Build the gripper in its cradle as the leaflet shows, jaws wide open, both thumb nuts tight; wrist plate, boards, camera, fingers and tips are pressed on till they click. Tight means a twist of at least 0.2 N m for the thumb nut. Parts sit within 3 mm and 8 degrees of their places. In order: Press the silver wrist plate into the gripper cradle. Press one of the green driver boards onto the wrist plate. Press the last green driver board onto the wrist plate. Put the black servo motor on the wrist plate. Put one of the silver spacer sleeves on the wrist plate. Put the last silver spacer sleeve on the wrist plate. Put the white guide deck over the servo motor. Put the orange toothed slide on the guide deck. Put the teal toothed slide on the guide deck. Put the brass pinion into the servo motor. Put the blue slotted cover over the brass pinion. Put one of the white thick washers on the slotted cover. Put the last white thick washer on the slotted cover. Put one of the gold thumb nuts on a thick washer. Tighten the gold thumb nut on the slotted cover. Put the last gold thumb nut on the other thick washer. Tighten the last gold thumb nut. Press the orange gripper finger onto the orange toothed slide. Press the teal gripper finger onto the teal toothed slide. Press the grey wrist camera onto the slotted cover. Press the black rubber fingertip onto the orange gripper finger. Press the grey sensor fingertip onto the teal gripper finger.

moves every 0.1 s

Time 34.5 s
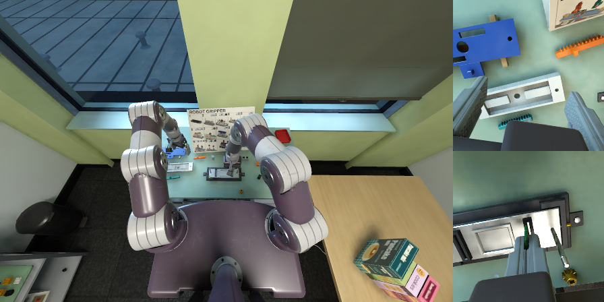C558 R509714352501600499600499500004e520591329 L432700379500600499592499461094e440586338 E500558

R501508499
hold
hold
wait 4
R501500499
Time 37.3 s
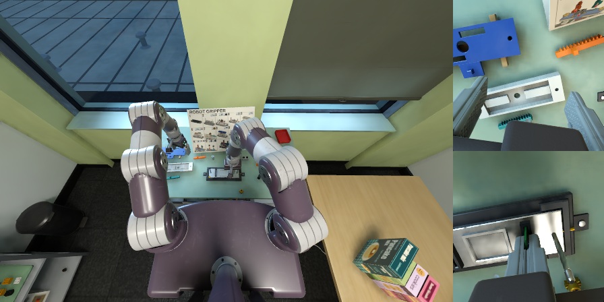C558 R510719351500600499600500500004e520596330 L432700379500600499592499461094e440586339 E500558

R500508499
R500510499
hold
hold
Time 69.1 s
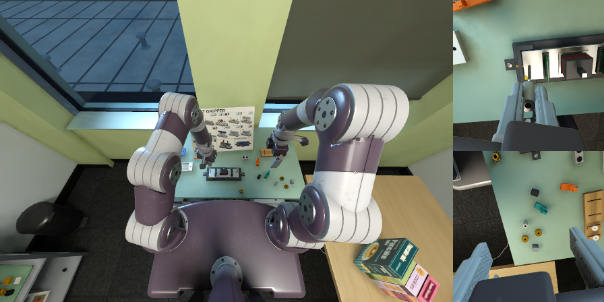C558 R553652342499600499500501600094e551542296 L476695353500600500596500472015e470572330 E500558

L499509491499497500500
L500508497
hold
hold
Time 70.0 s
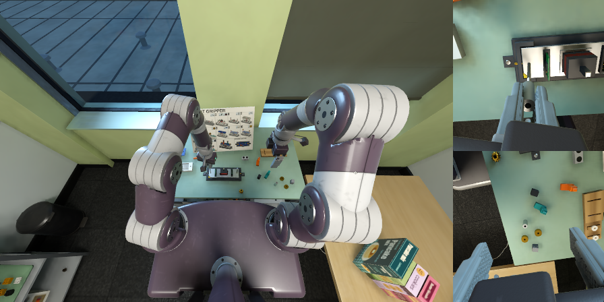C558 R553652342499600499500501600094e551542296 L476698351500600499596499473015e470574331 E500558

L501503499501500501500
L501504500
L500502500
L499501500
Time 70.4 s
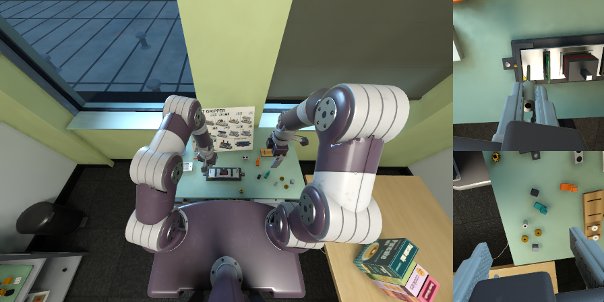C558 R553652342499600499500501600094e551542296 L476699352499600500596501473015e471575331 E500558

L499502500
L500504499
L500507499
L500510499
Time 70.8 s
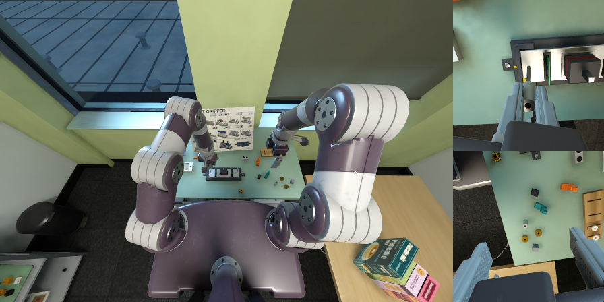C558 R553652342499600499500501600094e551542296 L476702352499600500596501473015e471577332 E500558

L499507500
L499503499
hold
hold
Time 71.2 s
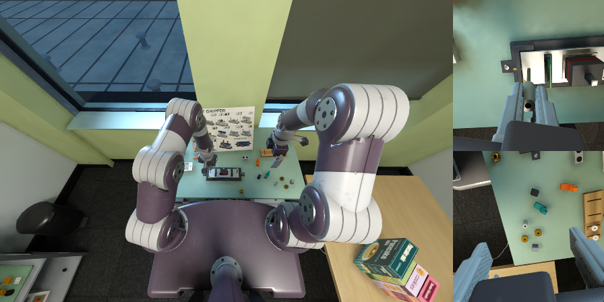C558 R553652342499600499500501600094e551542296 L476703352500600500596500473015e471578333 E500558

hold
L500506499
L500513499
L499518500
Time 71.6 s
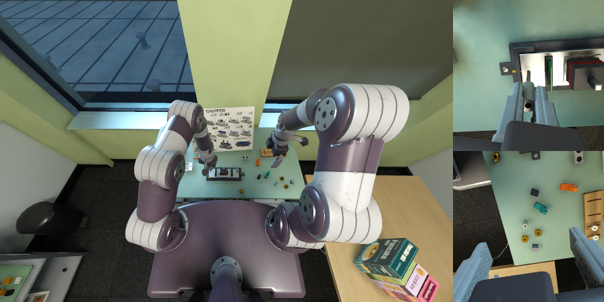C558 R553652342499600499500501600094e551542296 L476707352499600500596501473015e472581334 E500558

L499519500
L500519499
L500518500
L499517500
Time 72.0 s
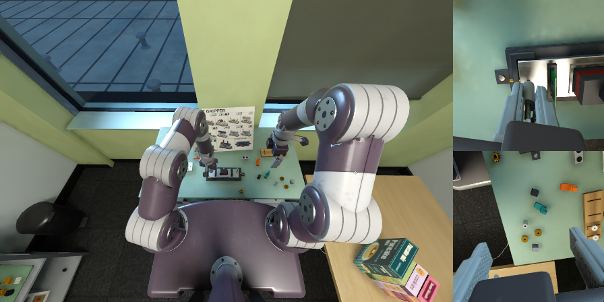C558 R553652342499600499500501600094e551542296 L476715352499600499596500473015e472589336 E500558

L499514500
L500507500
hold
hold
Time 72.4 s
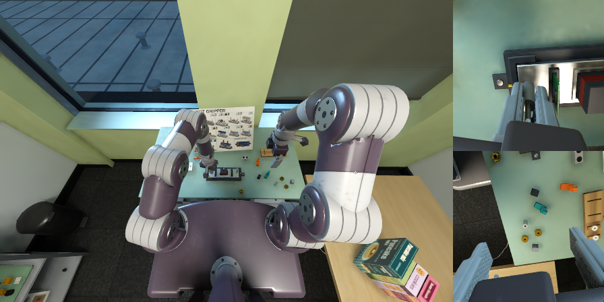C558 R553652342499600499500501600094e551542296 L476718352499600500596500473015e472592337 E500558

hold
L500500499500500500510
hold
hold
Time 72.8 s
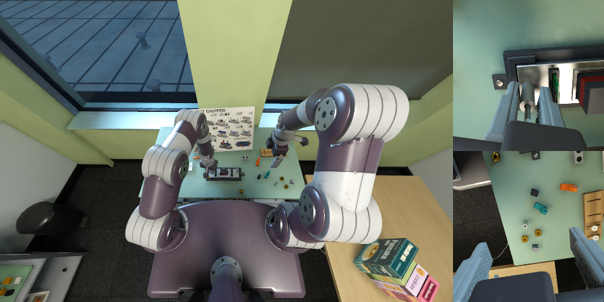C558 R553652342499600499500501600094e551542296 L476718352499600500596500473025e472592337 E500558

hold
R501503498501500500460 L499495499
R504510497501502500460 L499487499
R509521496500504500460 L499475499
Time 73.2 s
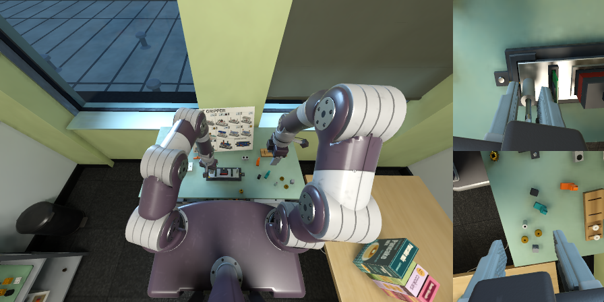C558 R555655341499600500501500600054e551543297 L476715352499600500596500473025e472590336 E500558

R514533495500507500478 L500463500
R518543494500511499500 L495454497500504500500
R521550493500515499500 L487450491500512500500
R522554492501517500500 L479451486499520500500
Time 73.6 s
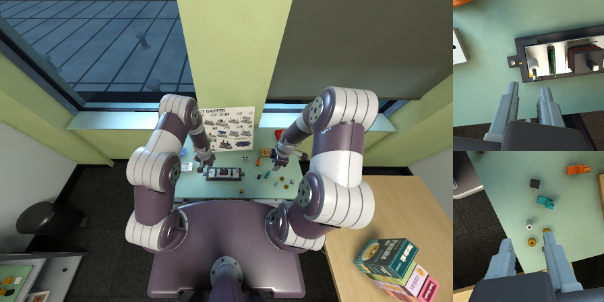C558 R562675339499600499519501598036e556552308 L473695350500600501593500462025e469573330 E500558

R521555492501518500500 L474454483499525500500
R521554493501517499500 L472457483499529500540
R521554493501516499500 L472459483499531501540
R518548494501514499500 L472461483499531501540
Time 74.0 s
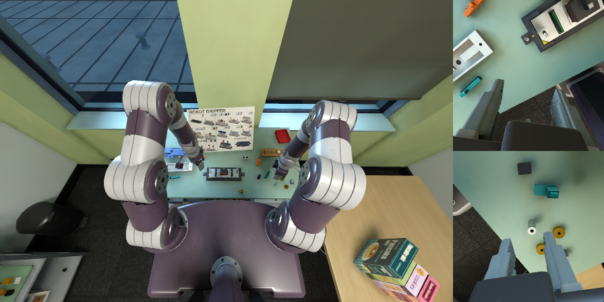C558 R571698337499600499542501591036e566570320 L462678343500600500569500428067e460557319 E500558

R514541494501511499500 L472461482499531501536
R509532496501507499500 L472461482499530501500
R505522497 L471461482499529501500
R502512498501501499500 L473464483499524501500
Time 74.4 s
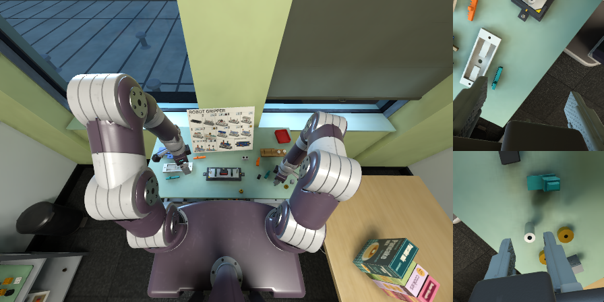C558 R575710336499600500549501587036e571583324 L450661336500600500533500406094e452544305 E500558

R500505499 L476469485499519501500
L482476488499513501500
L487484492499508500500
L493490495499504500500
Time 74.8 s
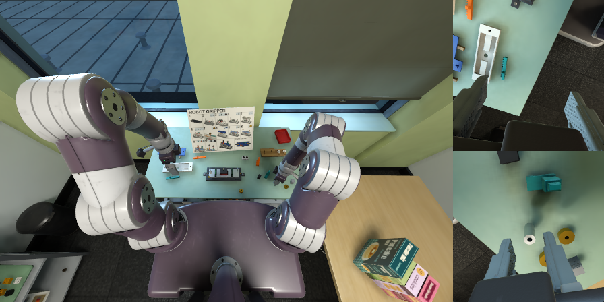C558 R575711336500600500549500587036e571585325 L444653333500600500517500401094e450538294 E500558

R500499499
L499498499
hold
hold
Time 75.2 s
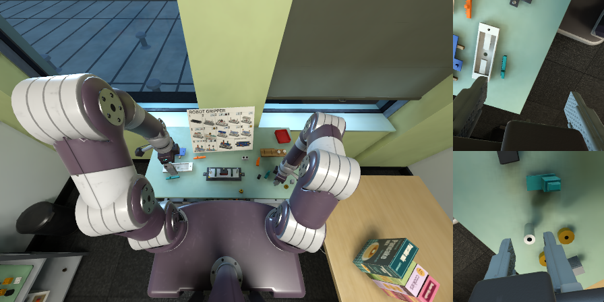C558 R575711336500600500549500587036e571585325 L443652332500600499517499401094e450537293 E500558

R502505497
R505513496
R505521496
R503526497 L500500499
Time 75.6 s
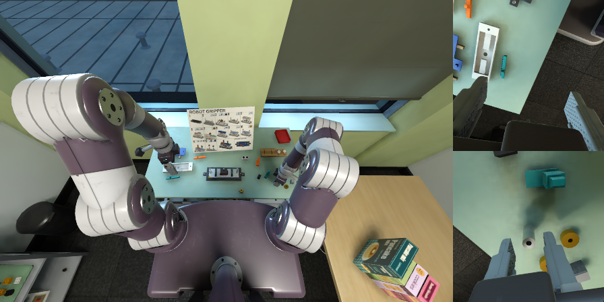C558 R576718335500600500549500587036e573590325 L443652332500600499517499401094e450537293 E500558

R501522498
R500514499
R499506499
hold
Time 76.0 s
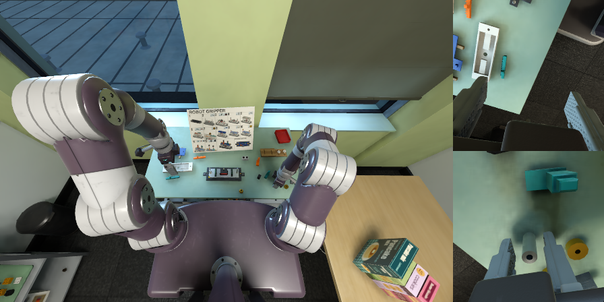C558 R576724334500600500549500587036e573597325 L443652332500600499517499401094e449537293 E500558

R500499500
R500499499500500500464
hold
hold
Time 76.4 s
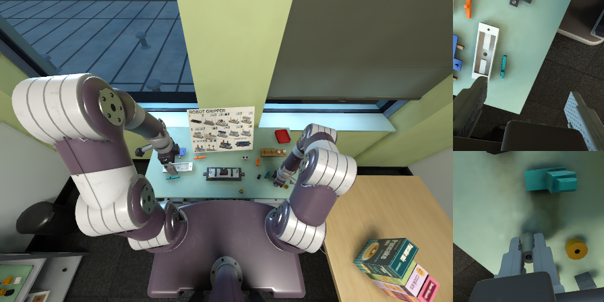C558 R576724334500600500549500587014e573597325 L443652332500600499517499401094e449537293 E500558

hold
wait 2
R499492500500499500500
R496484501500498500500
R486477503500495500500
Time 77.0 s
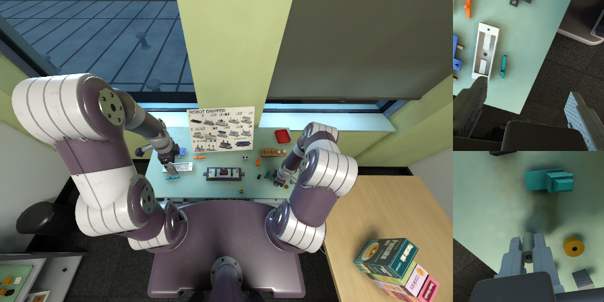C558 R576721335500600500548500588014e572594325 L443652332500600499517499401094e449537293 E500558

R475473506500491500500e479474505 Le500500499
R463471510500486500500 Le500498502
R455471514500482500500
R450473516500479500500
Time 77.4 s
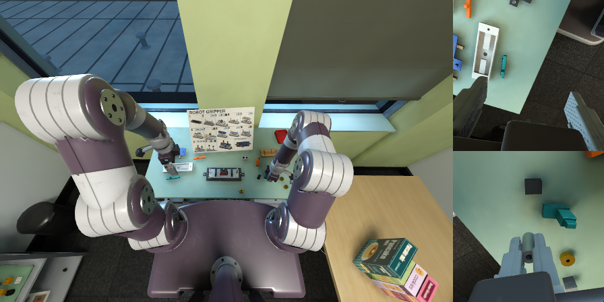C558 R562710339500600501531499595014e560583328 L443653332500600499517499401094e449538294 E500558

R448477515499478500500
R447478515499477501500
R446480515500477501500
R445482515500478501500
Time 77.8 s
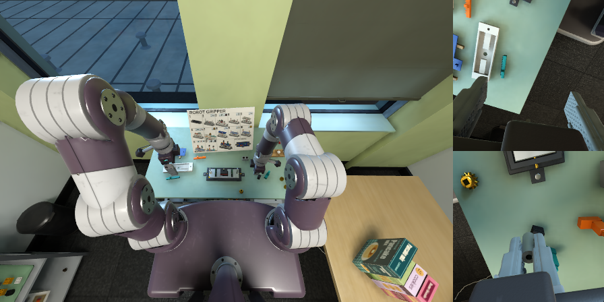C558 R540701345501600500499500600014e542576326 L443653332500600499517499401094e450538294 E500558

R447485515500481501500 L500499499
R454490513500485501500
R462496510499489501500
R475502507500494501500
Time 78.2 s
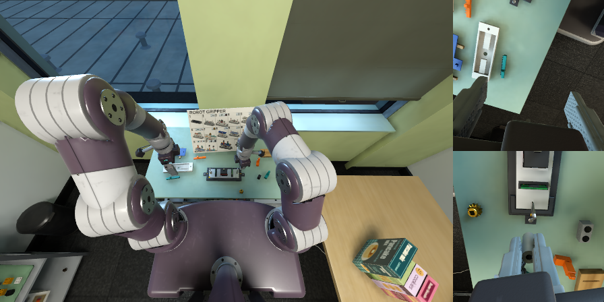C558 R521697350501600500476501597014e530575324 L443653332500600499517499401094e450538294 E500558

R487507504500497501500
R495506501
R499502499
hold
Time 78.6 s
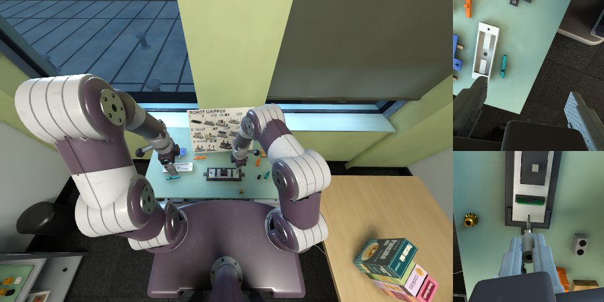C558 R517699352500600499474501596014e528577325 L443653332500600499517499401094e450538293 E500558

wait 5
R501499499
hold
hold
hold
R502502500
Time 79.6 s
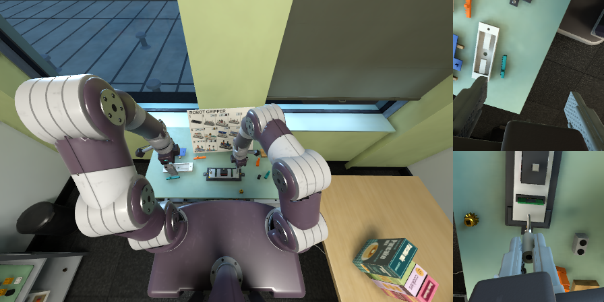C558 R518699352500600500474500596014e528577325 L443653332500600499517499401094e450538294 E500558

R502504500
R501504500
R500502499
R499501499
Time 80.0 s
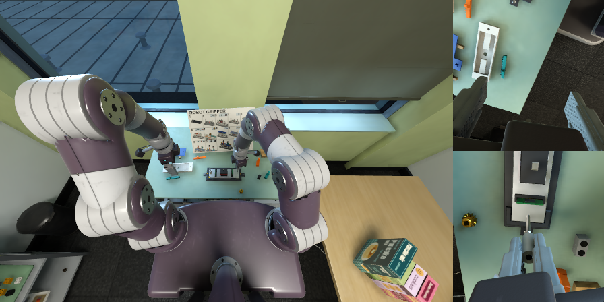C558 R518701352500600499474501596014e528579326 L443653332500600499517499401094e450538293 E500558

R499502499
R500504499
R501506499
R501507499
